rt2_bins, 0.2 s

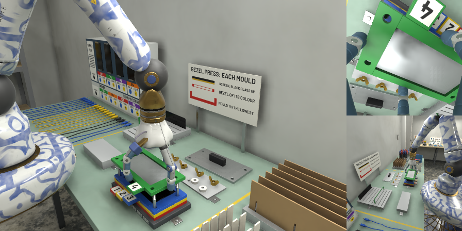R 370 -220 98, -1 1 -100, -9 100 1, 112, tips 0 -63 148, 57 30 147, -57 30 147. Base. Camera 96 -732 473, 51 78 -35, 83 -55 -2

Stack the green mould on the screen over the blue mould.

0 129 126 125 128 128 128 80 128 128 128 127 128 128 129 128 128 128 128 128
